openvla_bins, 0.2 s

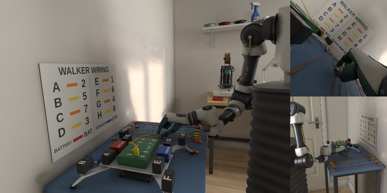R 72 167 766, -60 74 30, -79 -60 -11, 0, tips 14 37 124, 17 56 125, 7 45 63, -10 43 56, -22 42 51. Base. Camera 324, -4 -99 -16

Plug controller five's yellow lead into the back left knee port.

128 130 128 128 128 128 1 128 124 130 128 132 130 128 128 128 128 128 128 128 128 128 128 128 128
